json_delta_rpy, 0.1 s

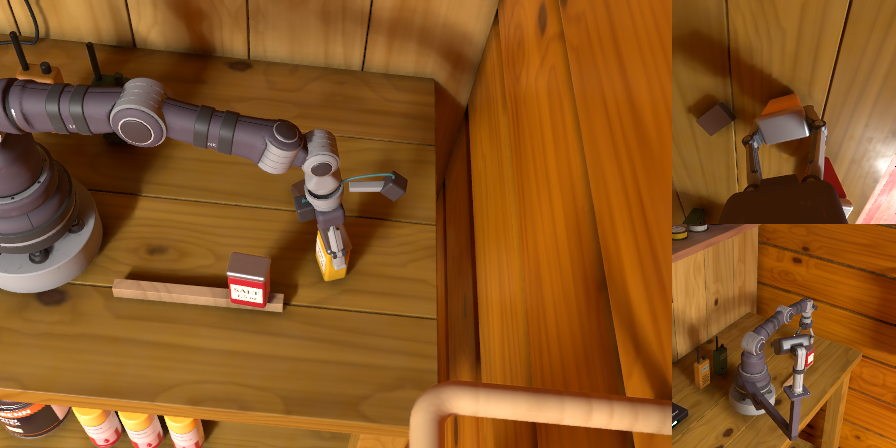R 330 230 943, 9 13 -99, 82 -57 0, 48. Camera 617 -216 1731, -31 49 -82, 78 62 7

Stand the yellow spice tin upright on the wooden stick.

{"arm": {"position": {"x": 0.5, "y": 0.0, "z": 4.2}, "grip": 0.43}}
